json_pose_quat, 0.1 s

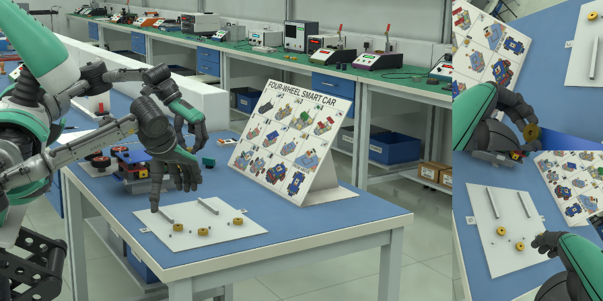R 431 -367 138, 0 0 -100, 50 87 0, 96, tips 15 -21 118, 21 114 119, 4 115 121, -12 116 117, -27 111 98. L 531 113 112, -1 1 -100, -86 51 2, 16, tips 15 -32 124, 24 -63 125, 6 -63 125, -10 -40 59, -21 -39 54. Base. Camera 335 -1601 583, 17 95 -27, 98 -17 -1
{"right": {"position": [0.431, -0.367, 0.138], "rotation": [0.002, -0.258, -0.966, 0.001], "gripper": 0.096, "thumb": [0.015, -0.021, 0.118], "index": [0.021, 0.114, 0.119], "middle": [0.004, 0.115, 0.121], "ring": [-0.012, 0.116, 0.117], "little": [-0.027, 0.111, 0.098]}, "left": {"position": [0.531, 0.113, 0.112], "rotation": [0.002, 0.496, -0.868, -0.008], "gripper": 0.016, "thumb": [0.015, -0.032, 0.124], "index": [0.024, -0.063, 0.125], "middle": [0.006, -0.063, 0.125], "ring": [-0.010, -0.040, 0.059], "little": [-0.021, -0.039, 0.054]}, "base": [0.000, 0.000, 0.000]}

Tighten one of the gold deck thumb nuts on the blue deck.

{"right": {"position": [0.431, -0.368, 0.138], "thumb": [0.016, -0.020, 0.118], "little": [-0.028, 0.113, 0.096]}, "left": {"rotation": [0.003, 0.271, -0.963, -0.005], "gripper": 0.002, "thumb": [0.016, -0.046, 0.119], "index": [0.022, -0.056, 0.123], "middle": [0.006, -0.057, 0.122], "ring": [-0.010, -0.041, 0.057], "little": [-0.021, -0.040, 0.052]}}
